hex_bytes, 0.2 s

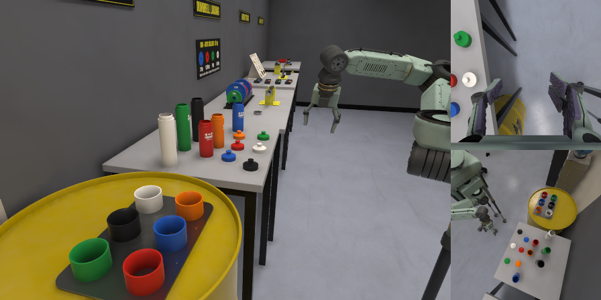R 342 310 980, 4 95 32, 91 9 -40, 86. Base. Camera 452, 0 39 92, 100 0 0

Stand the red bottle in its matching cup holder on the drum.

72C74873E8698586605A6800800800
